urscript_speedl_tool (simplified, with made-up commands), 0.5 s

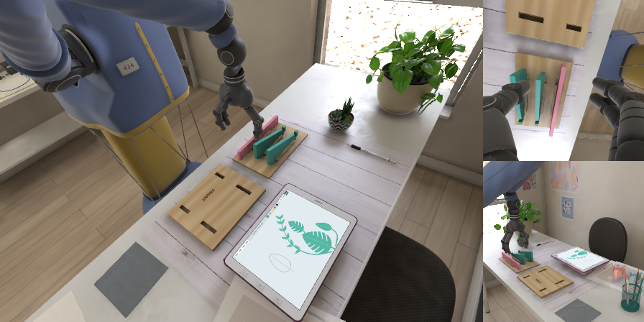R -74 546 670, -5 100 3, -85 -6 53, 104, tips 0 -68 177, 15 58 178, -15 58 178. Base. Camera 698, -9 72 68, 99 12 0

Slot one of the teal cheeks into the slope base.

speedl(in_tool([-0.002, -0.002, 0.001, 0.00, 0.00, 0.00]), a=5)
rq_move(145)
set_thumb([0.000, 0.028, 0.000])
set_index([0.000, -0.037, 0.000])
set_middle([0.000, -0.037, 0.000])
set_base([0.034, 0.105, -0.084])
